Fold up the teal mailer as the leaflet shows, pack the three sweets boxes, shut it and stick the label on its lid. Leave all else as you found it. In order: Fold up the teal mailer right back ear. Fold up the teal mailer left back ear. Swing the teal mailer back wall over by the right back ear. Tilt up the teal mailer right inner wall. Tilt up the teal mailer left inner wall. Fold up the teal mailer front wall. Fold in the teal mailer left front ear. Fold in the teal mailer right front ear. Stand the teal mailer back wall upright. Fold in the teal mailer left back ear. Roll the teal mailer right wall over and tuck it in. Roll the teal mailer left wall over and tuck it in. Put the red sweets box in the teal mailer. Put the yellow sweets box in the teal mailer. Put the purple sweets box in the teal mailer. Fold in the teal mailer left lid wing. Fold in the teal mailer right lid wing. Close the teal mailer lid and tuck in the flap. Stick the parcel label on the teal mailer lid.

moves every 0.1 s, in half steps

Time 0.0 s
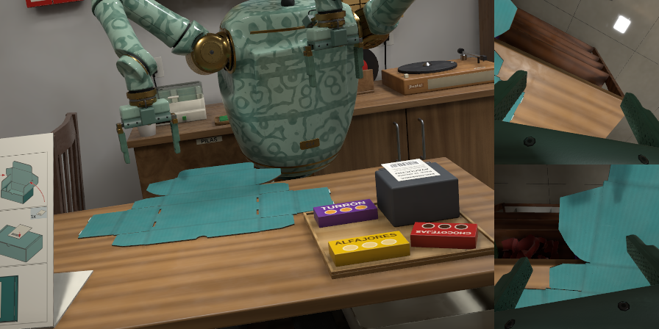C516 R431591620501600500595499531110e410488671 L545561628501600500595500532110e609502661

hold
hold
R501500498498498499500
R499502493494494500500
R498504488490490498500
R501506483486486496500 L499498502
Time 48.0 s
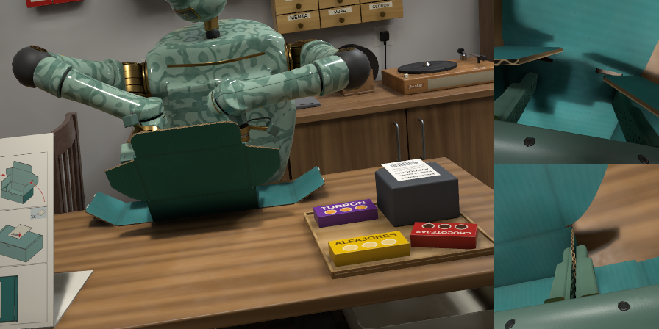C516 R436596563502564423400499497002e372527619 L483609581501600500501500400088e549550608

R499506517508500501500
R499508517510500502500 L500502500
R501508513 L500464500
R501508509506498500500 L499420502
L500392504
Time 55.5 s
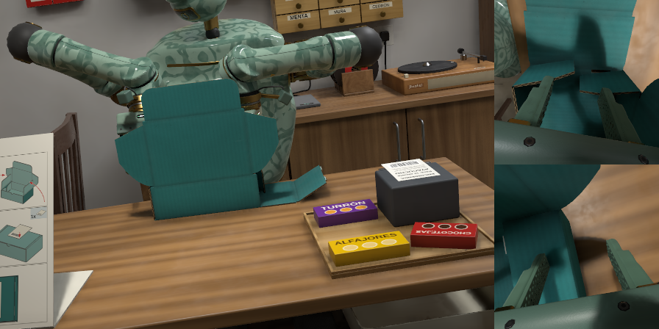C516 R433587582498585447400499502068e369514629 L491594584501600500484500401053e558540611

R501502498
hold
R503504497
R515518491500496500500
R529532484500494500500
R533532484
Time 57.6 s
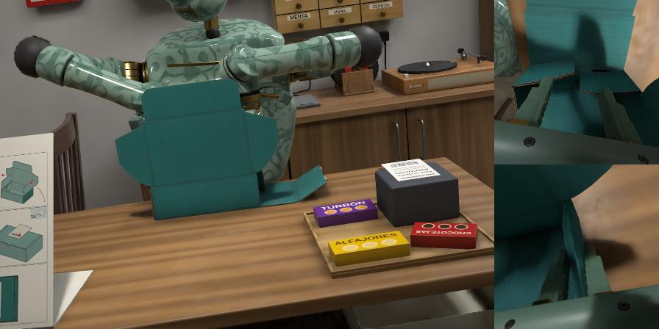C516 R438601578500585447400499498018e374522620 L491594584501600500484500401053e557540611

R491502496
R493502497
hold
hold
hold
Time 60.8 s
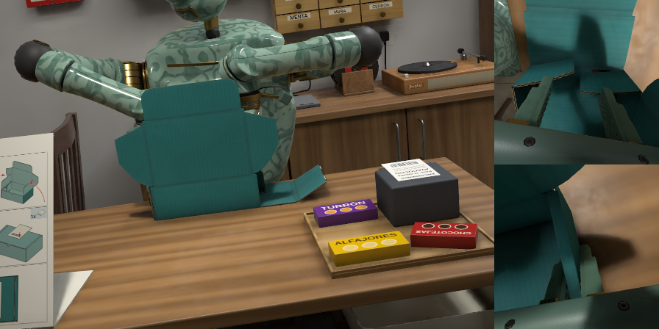C516 R437606578499588452400499499009e374525619 L491594584501600500484500401054e557540611

R497498488488494502495
R498498490487496501495
hold
hold
R497504492488498502507
R495512491
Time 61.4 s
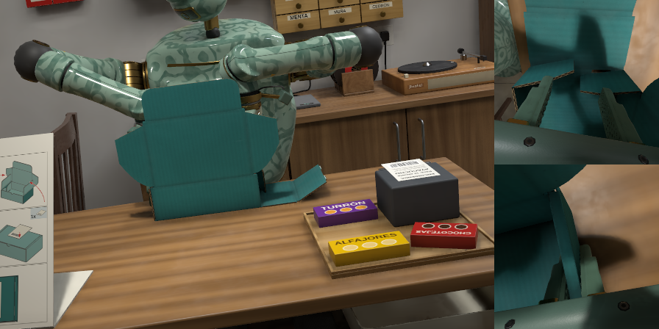C516 R437606577500587451400499498010e374525619 L491594584501600500484500401054e557540611

R495520491489498500507
R494526493
R494528493
hold
hold
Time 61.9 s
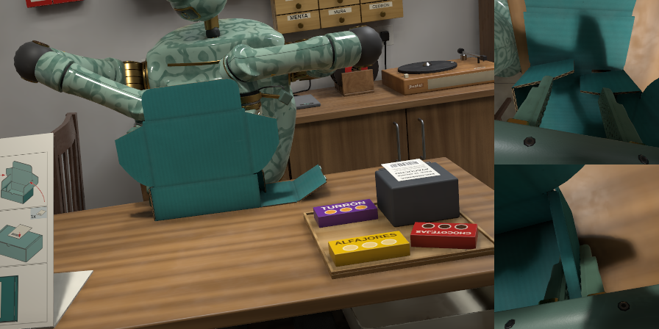C516 R437606578500587452400499498010e373525619 L491594584501600500484500401054e557540611

R492524492489498506500
R490524492489498511500
R490522492489498515500
R488522493489500515500
R490522494488500512507
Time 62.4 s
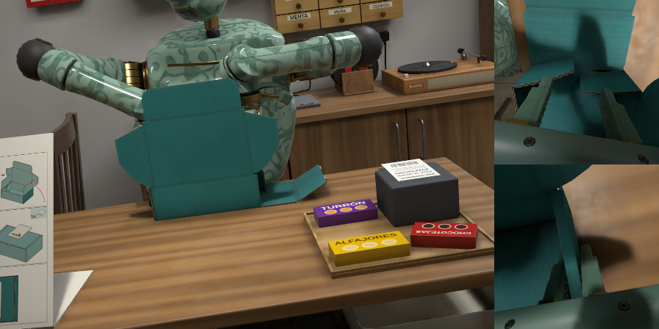C516 R436606577497587451400494496011e375524618 L491594584501600500484500401054e557540611

R490522492489502511507
hold
R490522492488504508507
hold
R490522492489504506500
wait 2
R494518493488504497500e502508496 L513484501499514502460
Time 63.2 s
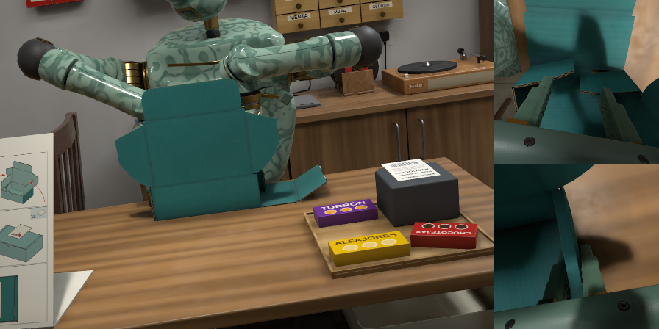C516 R436606577496587451400493496012e376524618 L491593584501600500483500401051e557540611

R497514492489504489500e483512504 L532456502500530506460
R497514492489502491500 L563458500496556514476
R495514491488500497507 L587484504494580519486
L599512503490590524500
L595524501485590526500
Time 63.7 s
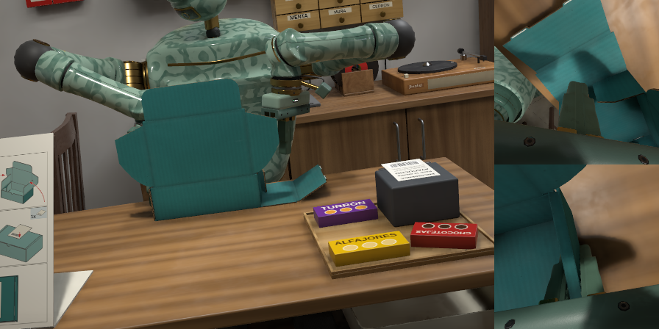C516 R437606577500587451400499498010e373524619 L511589586484599498431487429000e578539622

L588534498479584530500
L582540496475582533500
L582544496475580533500
L576540495476574531500
L547524496484548522500
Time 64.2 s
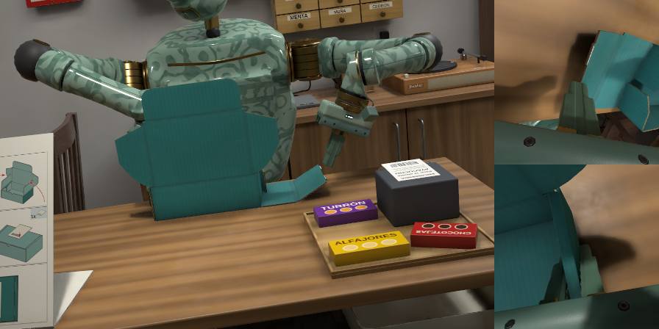C516 R437606577500587451400499498010e373524619 L532599585455589499411455493000e599551642

L516510498
hold
hold
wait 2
L499502497
L497502497
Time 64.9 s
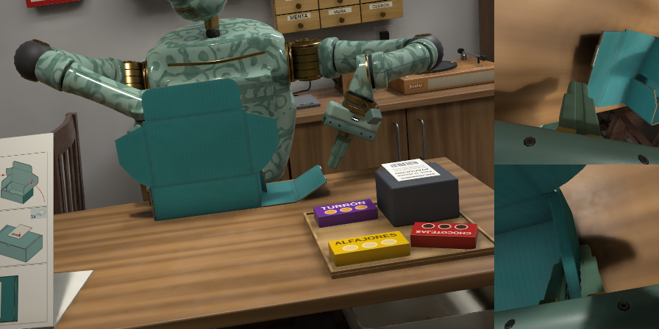C516 R437606577500587451400499498010e373524619 L533599585454589499411454497000e600552644

L497502497
hold
hold
L487534501
L475562503
L465552500
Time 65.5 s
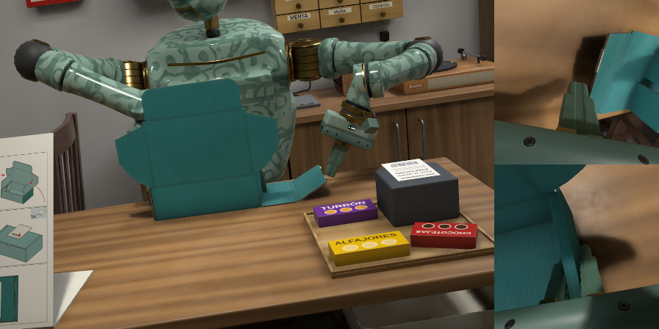C516 R437606577500587451400499498010e373524619 L530605586454589500411454497000e599555643

L461520499
L458500497499498502500
L458496497
L449500498500500504500
L442504499500502504500
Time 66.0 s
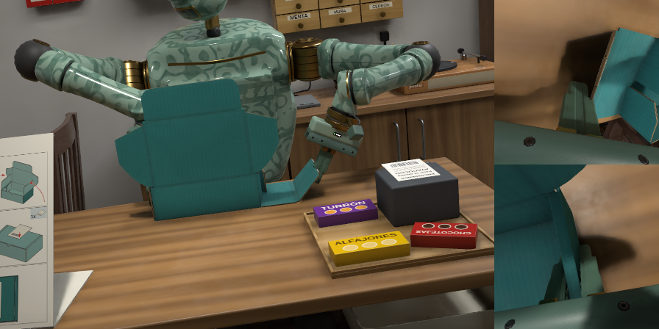C516 R437606577500587451400499498010e373525619 L521606585452588499412452497000e596556638

L449494498e482496475
L467464497498498499500
L467448495494496493500
L461444494489494485500
L458446491478490475500
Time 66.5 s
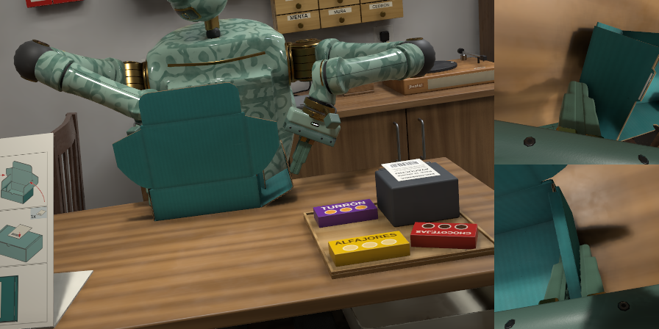C516 R436606577500587451400499498010e373525620 L511598584456590495410456497000e591551632

L462454488470488468516
L464462487465488464500
L465470485464490463538
L463478484464492463500
L462486486465494466530
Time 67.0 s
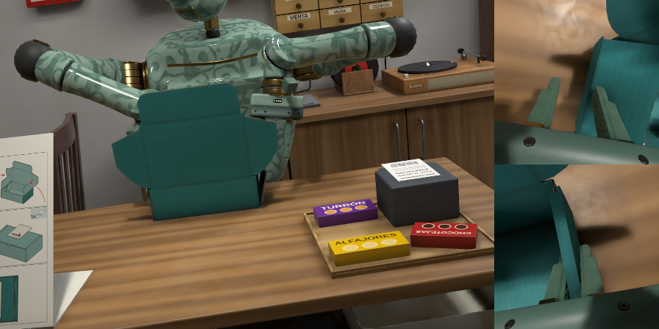C516 R436606577499587451400499499010e373525619 L501588582487593464401485497038e577537622

L460492487469496472500
L459496489474498478500
L471498492486498487500
hold
hold
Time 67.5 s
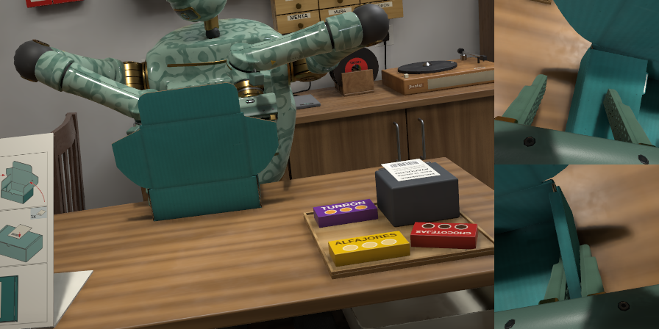C516 R436606577500587451400499499010e374525619 L494587580503585448400501496067e563529616

L499502497500500500500
L499502497
L497506497
L485520494500502500500
L472534490
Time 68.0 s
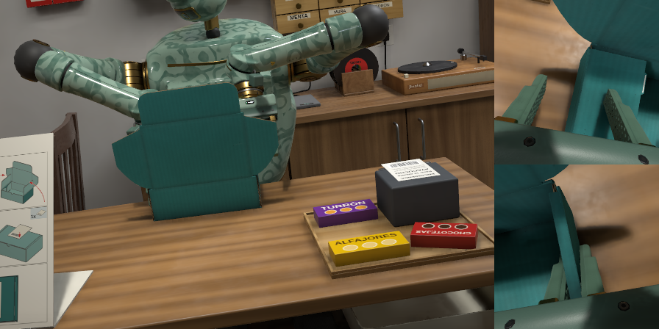C516 R436606577500587451400499499010e373525619 L493588580503585448400501496067e562529616

L468532489
L471522492501502498492
L476516494
L482516497500500500493
L491518496
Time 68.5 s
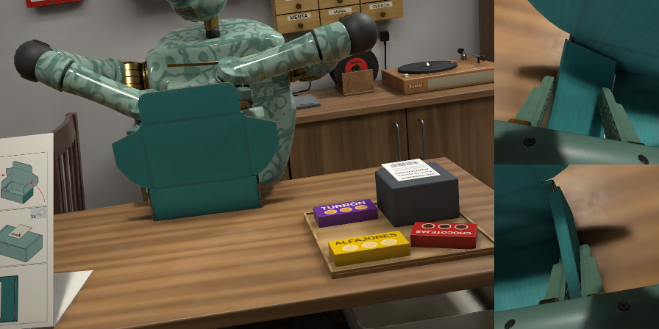C516 R436606577500587451400499499010e374525619 L486593578503585448400501497052e555533612

L500522494502500501494
L505526493
L506528492500500500491
L508524492
L508524492500500500490
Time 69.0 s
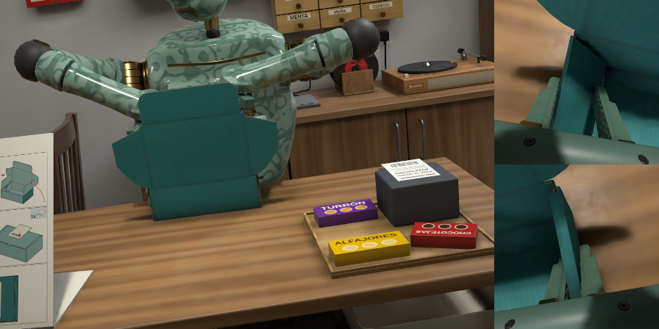C516 R436606577500587450400499499010e373525619 L488598577503585448400501497039e556536612

L509518493
L505516493500500500490
L507508494500500500490
L507504494500500500490
L509500495501500498490
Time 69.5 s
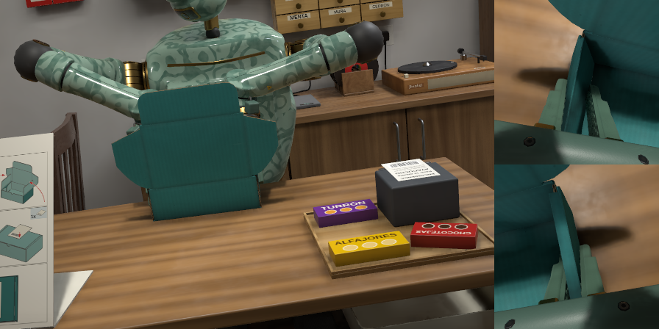C516 R436606577499587450400499499010e373525619 L490600577502585448400501498022e559537612

L509498495501500498490
L509498495501498498490
L507498494501498498491
L505498493501500498491
L504500495499500497491
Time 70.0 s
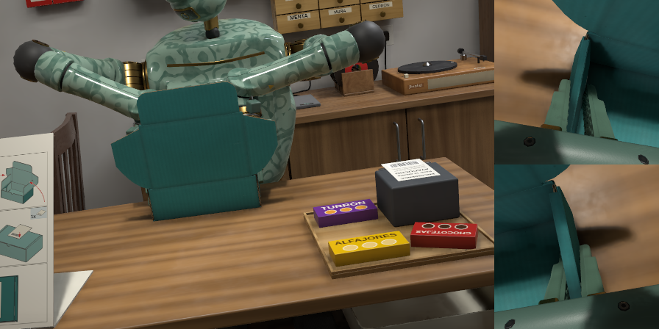C516 R436606577500587450400499499010e373525619 L490600577502586448400501498016e560537612

L504500495499500497492
L504500495499498497493
L502500494500498500493
L502500494500500500493
L502500494499500497500
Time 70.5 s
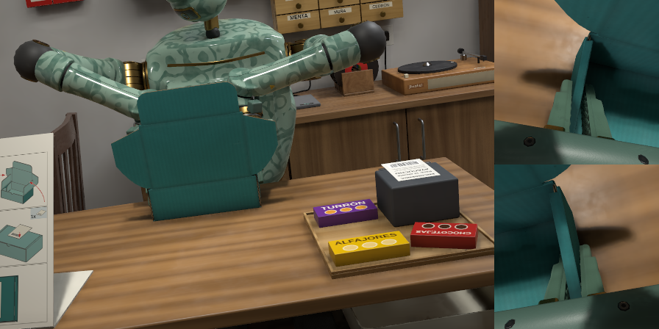C516 R436606577500587450400499499010e373525619 L491600577502586449400500497012e560537613

hold
hold
hold
hold
hold
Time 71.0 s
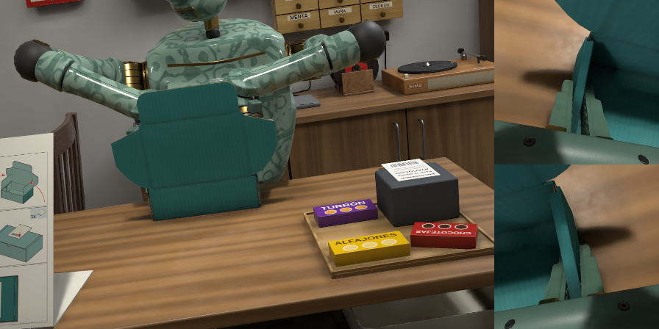C516 R436606577499587450400499499010e373525619 L491600577502586449400501498010e560537612

hold
hold
hold
hold
hold
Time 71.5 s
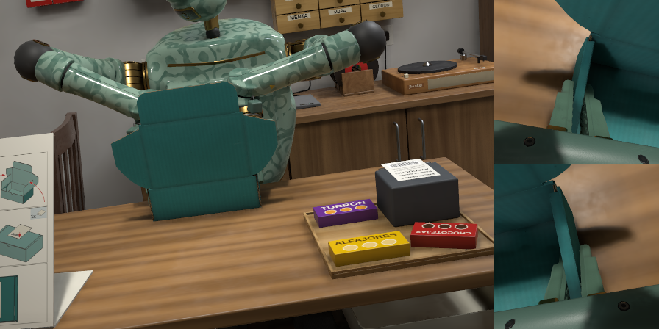C516 R436606577499587450400499499010e373525619 L491600577502586449400501498009e560537613

L497498497498500499495
hold
hold
hold
L497500497
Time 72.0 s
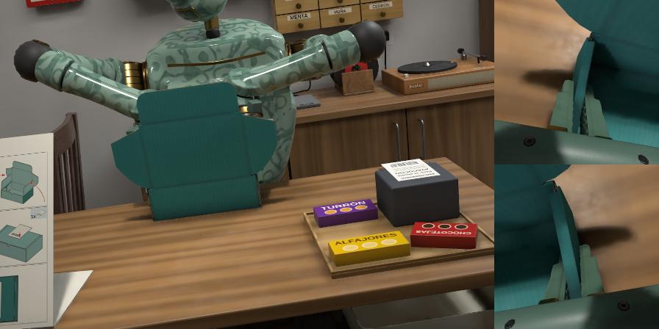C516 R436606577500587450400499499010e373525619 L491600577502586448400501498008e560537613

hold
hold
hold
hold
hold
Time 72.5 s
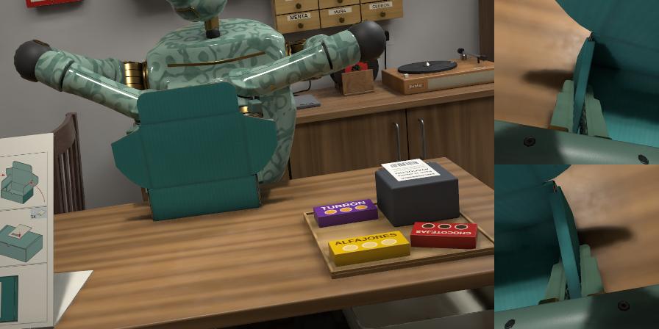C516 R436606577499587450400499499010e373525619 L491600577502586448400501498008e560537613

hold
hold
hold
hold
hold
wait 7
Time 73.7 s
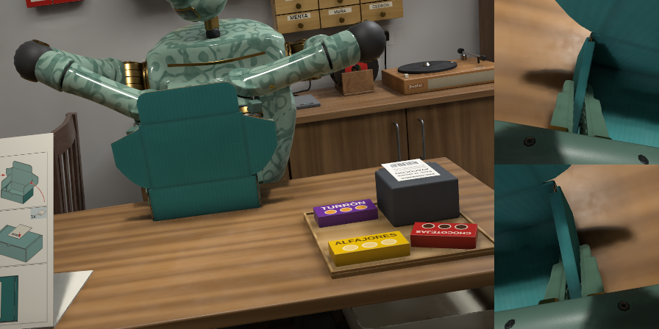C516 R436606577500587450400499499010e373525619 L491600577502586448400501498008e560537612

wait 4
L497496497
L495494496
L496492494
L496492494
L495494496499500502500
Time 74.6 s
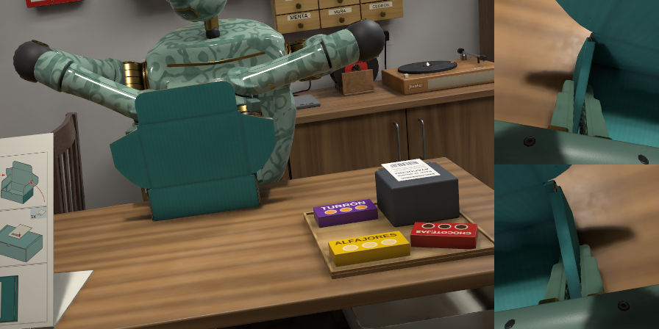C516 R436606577500587450400499499010e373525620 L491599576503586448400502498008e559536612

hold
hold
L497510497499500502507
L497522497e499510497
L497532497e495512496
L494536498500500500507
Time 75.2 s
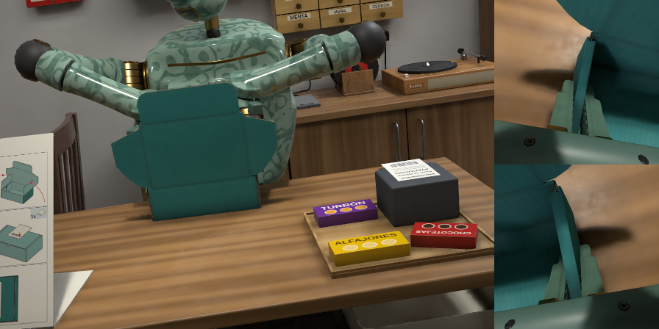C516 R436606577499587450400498499010e374524619 L491602576502585448400501498009e560537612

L496536498
L496532498501500498507
L494530498
L495530496
L496526494496500500507
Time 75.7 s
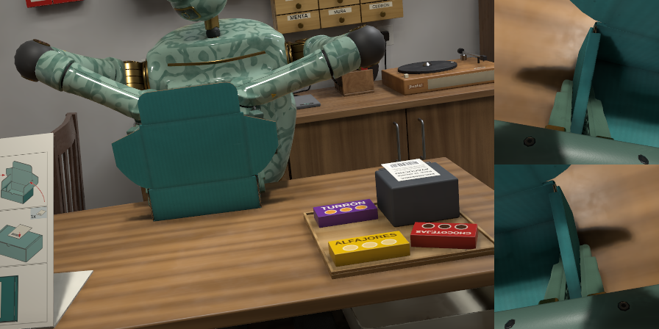C516 R436606577499587450400499499010e374525619 L491606577502587450400501498011e559540612

L496524494494500500500
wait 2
L497518492492500499504
L499514493
L500510494
L500508494
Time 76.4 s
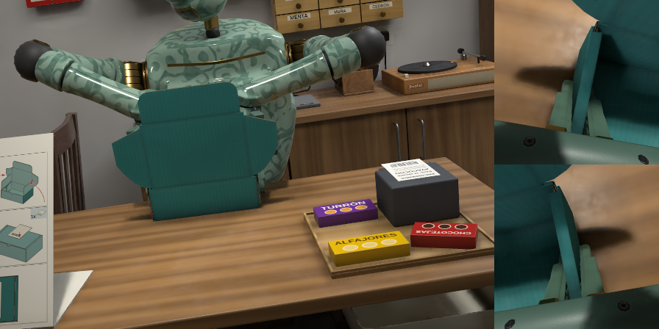C516 R436606577500587450400499499010e373525619 L491606577502587451400501497010e560540612

L500510494
R498514495 L499514493
hold
hold
L500506494492500499510
L502498494492500499504
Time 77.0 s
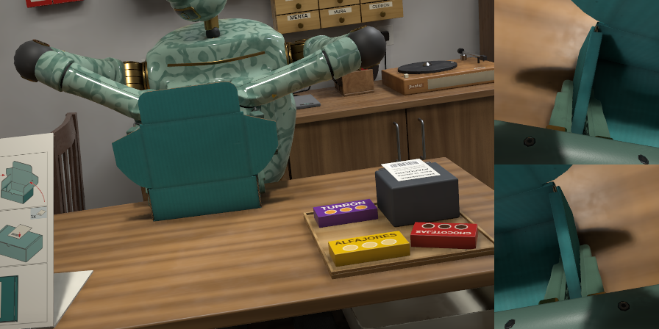C516 R436606577500587450400499499010e373525619 L491606577502587451400501497018e560540612

L502486494
L502480494
L502484496
hold
hold
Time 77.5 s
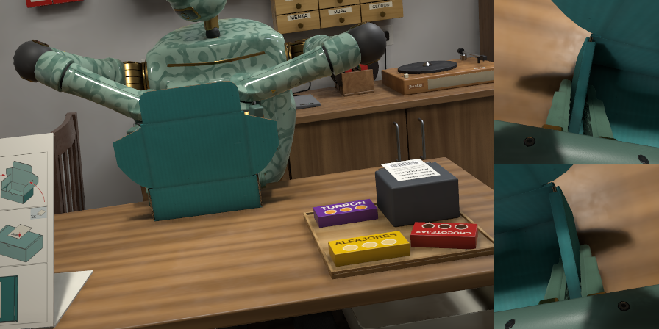C516 R436606577500587450400499497010e373525619 L492603576502586448400501497014e560538612

L501500498500500500495
hold
L501500498500500500497
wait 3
L500502500
L501510498
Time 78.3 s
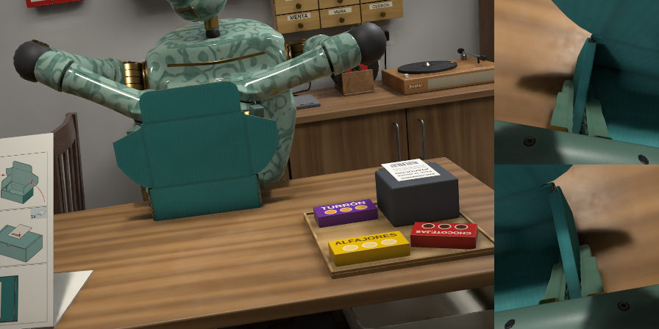C516 R436606577500587450400499497010e373525619 L492603576502586448400501497009e560538612

L501520498
L501526498
L501530498
L501532498
L501530498
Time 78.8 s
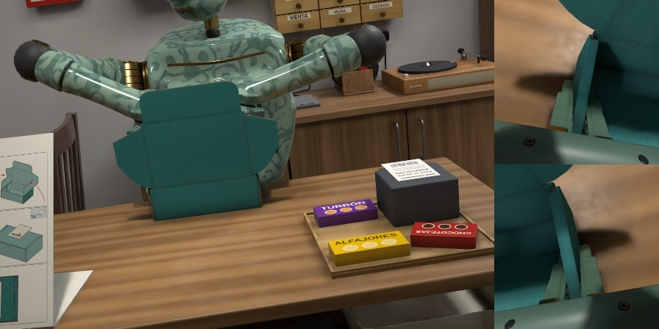C516 R436606577500587450400499497010e373525619 L492604576502585447400501497009e560539612

hold
L501526498
L501526498501502498500
hold
hold
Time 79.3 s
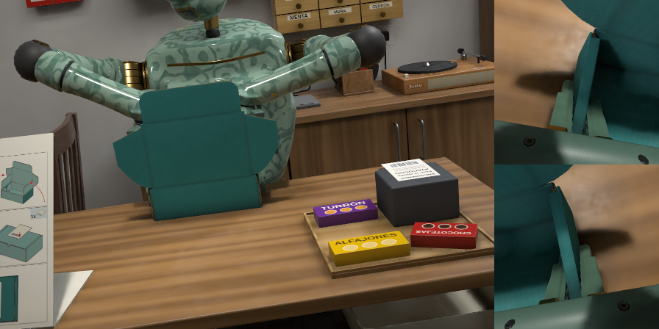C516 R436606577500587450400499497010e373525619 L492605576502586449400501497009e560540612

hold
hold
hold
hold
hold
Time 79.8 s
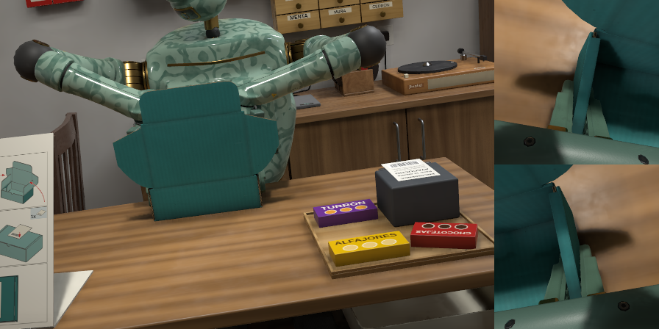C516 R436606577500587450400499497010e373525619 L492605576502586449400501497009e560540612

hold
hold
hold
hold
hold
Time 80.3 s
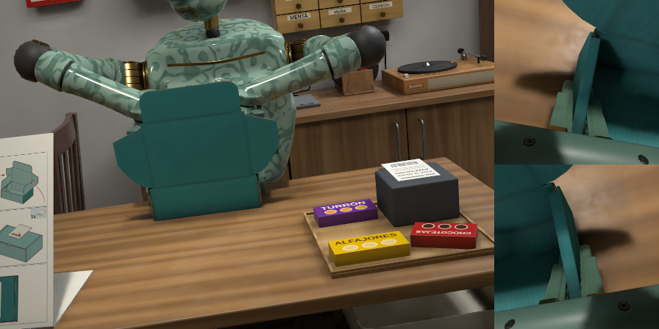C516 R436606577500587450400499497010e373525619 L492605576502586449400501497009e560540612

L501522498
L500522500498500499500
L502522501
L501522503
hold
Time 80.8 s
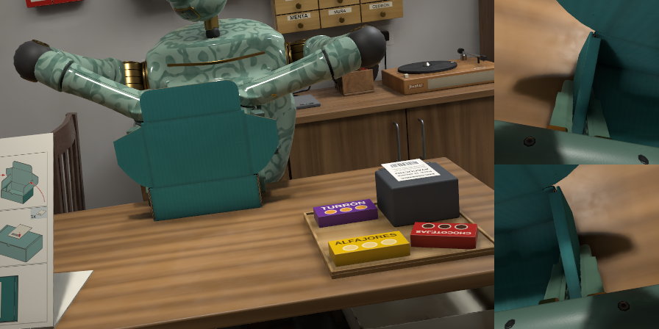C516 R436606577500587450400499497010e373525619 L492605576502586449400501497009e560540612

L499522502
hold
L497522501
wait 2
R497506492 L497510503
R496498490491498501500 L496498500
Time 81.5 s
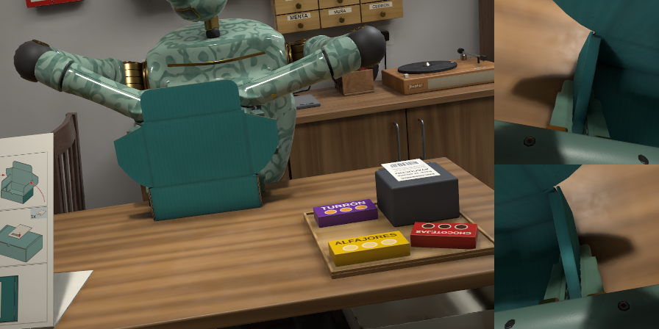C516 R436606577500587450400499497010e373525619 L492605577503586450400501496009e560540612

R497496486491500501500 L496494494
R498496484494504500500 L498496484496504500500
R504500480496508500500 L503498473497508501500
R506502474497512501500 L506502459500512500500
R509502469497514501500 L506500448500514500500
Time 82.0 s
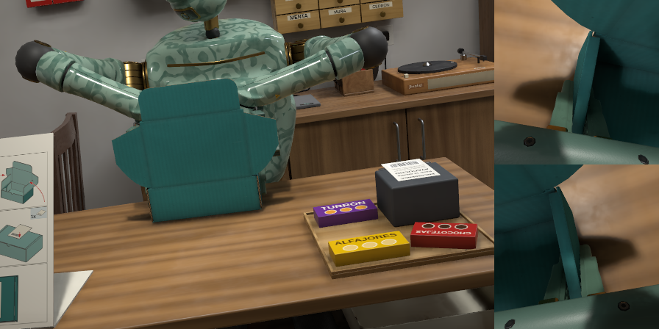C516 R437605573499586448400499501010e375525619 L492605571500586448400501501009e561540612

R508502464497516501500 L508500440500516500500
R509502463496518500500 L508500434500518500500
R512502462497518501500 L507502431500518500500
R512502462497518501500 L506502433498518499500
R511502463497518501500 L507500438498516499500
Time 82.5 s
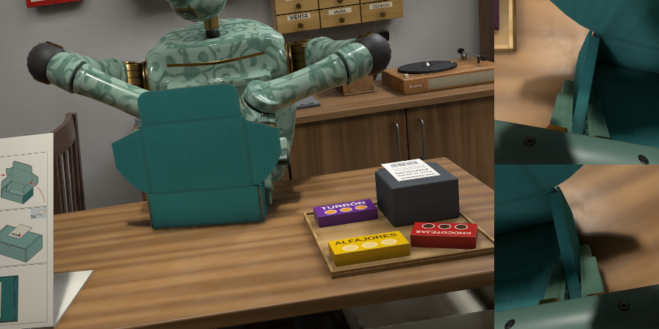C516 R440605563490586449401499517010e383526614 L494605553492586450401501517009e562544612

R510502467496516500500 L506502444498514499500
R509502473497514501500e529500488 L503502451498512499500e489504495
R506502481497510501500e523498492 L502502464498510499500
R504502484497508501516 L502502475498506499517
hold
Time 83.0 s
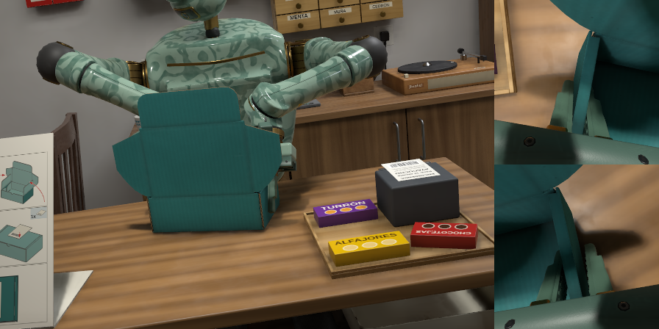C516 R442605558486585450403499526026e389527611 L495605543488586451403501525023e560545611

R501498498 L503498499498502499500
R506470518 L507468520
R512436538 L512434540
R515412552 L513410551
R510412554500498500514 L518414555502500501514
